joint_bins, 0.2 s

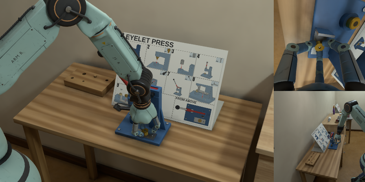R joints 52 42 106 37 26 -60, 320 -387 819, 19 1 -98, 89 -42 17, 19, tips 0 -18 146, 15 7 146, -15 10 147. Torso joints 279. Base. Camera -668 -692 1748, 77 26 -59, 29 -96 -4

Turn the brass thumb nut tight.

127 127 130 128 125 139 8 128 128 128 128 128 128 128 128 128 128 128 128 128
